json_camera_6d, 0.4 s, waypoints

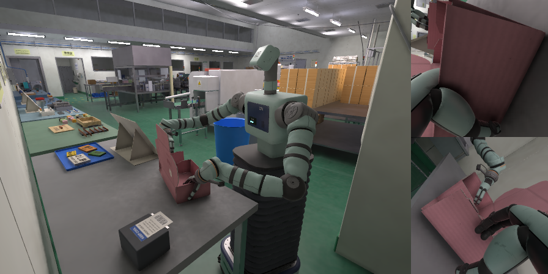R -212 95 1203, -4 100 -7, 41 -5 -91, 50, tips 13 8 105, 17 71 106, 3 70 106. L -81 257 896, -45 89 6, 44 28 -85, 34, tips 13 -16 105, 18 -63 105, 3 -62 105. Base. Camera 545, -1 -95 -31
{"right": {"position": [-0.212, 0.095, 1.203], "rotation": [0.913, 0.064, 0.403, 0.406, -0.052, -0.912], "gripper": 0.050, "thumb": [0.013, 0.008, 0.105], "index": [0.017, 0.071, 0.106], "middle": [0.003, 0.070, 0.106]}, "left": {"position": [-0.081, 0.257, 0.896], "rotation": [0.777, 0.361, 0.517, 0.439, 0.277, -0.854], "gripper": 0.034, "thumb": [0.013, -0.016, 0.105], "index": [0.018, -0.063, 0.105], "middle": [0.003, -0.062, 0.105]}, "base": [0.000, 0.000, 0.000]}

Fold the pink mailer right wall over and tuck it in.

{"right": {"position": [-0.188, 0.112, 1.156], "rotation": [0.938, 0.050, 0.344, 0.338, -0.361, -0.869], "gripper": 0.050, "thumb": [0.013, 0.007, 0.104], "index": [0.017, 0.071, 0.106], "middle": [0.004, 0.070, 0.106]}, "left": {"position": [-0.081, 0.264, 0.898], "rotation": [0.766, 0.381, 0.518, 0.442, 0.273, -0.854], "gripper": 0.034, "thumb": [0.013, -0.016, 0.104], "index": [0.018, -0.062, 0.105], "middle": [0.003, -0.062, 0.105]}, "base": [0.000, 0.000, 0.000]}
